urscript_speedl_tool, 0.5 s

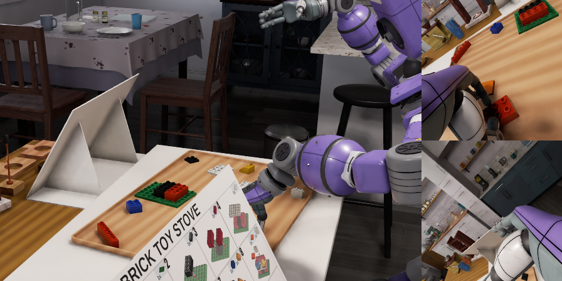R 207 263 1832, -53 21 -82, -82 12 56, 96, tips 15 -12 123, 21 106 124, 4 106 125, -13 107 122. L 87 661 1250, 1 100 0, 99 -1 -11, 11, tips 18 -29 106, 18 -67 108, 7 -44 69, -10 -40 61. Base. Camera 680, 1 33 94, 100 -3 0

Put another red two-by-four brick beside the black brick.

speedl(in_tool([0.000, 0.000, 0.000, 0.00, 0.00, 0.00]), a=5) # right
rq_move(0) # right
set_thumb([0.000, 0.000, 0.000]) # right
set_index([0.000, 0.000, 0.000]) # right
set_middle([0.000, 0.000, 0.000]) # right
set_ring([0.000, 0.000, 0.000]) # right
speedl(in_tool([0.000, 0.001, -0.032, 0.00, 0.00, 0.00]), a=5) # left
rq_move(255) # left
set_thumb([0.000, 0.000, 0.000]) # left
set_index([0.000, 0.000, 0.000]) # left
set_middle([0.000, 0.000, -0.009]) # left
set_ring([0.000, -0.002, -0.006]) # left
set_base([0.000, 0.000, 0.000])
